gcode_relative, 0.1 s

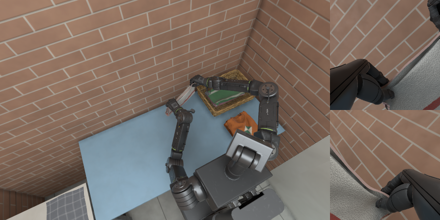R 683 -199 285, 43 24 -87, 76 42 50, 2, tips 14 30 106, 18 45 106, 4 45 107, -10 39 102, -24 40 91. L 607 0 287, 54 2 -84, -84 -4 -54, 4, tips 14 -29 105, 18 -44 106, 6 -45 107, -11 -38 102, -23 -40 91. Base. Camera -19 279 1328, 50 -18 -85, -45 -89 -7

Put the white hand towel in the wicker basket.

T1 G91 G1 X0.0 Y0.0 Z0.0 A0.0 B0.0 C0.0 S0.0
T2 G91 G1 X0.4 Y0.2 Z0.7 A0.1 B-1.4 C-2.2 S0.0
